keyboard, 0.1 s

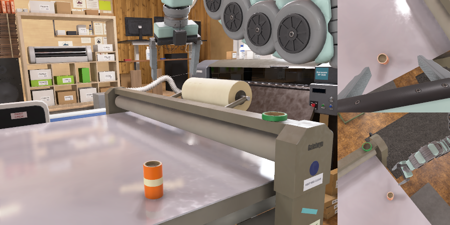R 14 44 845, -5 91 41, 96 -7 28, 110. Base. Camera 458, -1 19 98, 100 3 0

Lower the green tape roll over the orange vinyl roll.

> d17 f7 w13 i1 e3 l1
